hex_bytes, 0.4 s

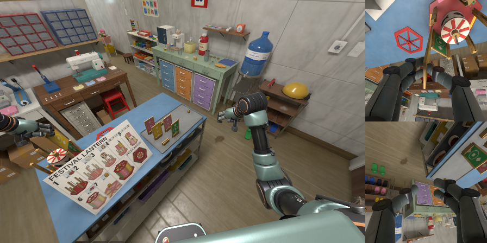R 229 485 467, -8 87 49, -99 -13 8, 26, tips 0 -22 146, 12 21 146, -12 21 147. L -648 484 374, -6 90 43, -92 11 -37, 0, tips 0 7 144, 12 -7 146, -12 -8 146. Base. Camera 804, 0 73 69, 100 0 0

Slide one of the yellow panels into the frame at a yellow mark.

800800800800800800CA580080080080080080080080080083A800839800800800FFF800800800800800800800800800800800800
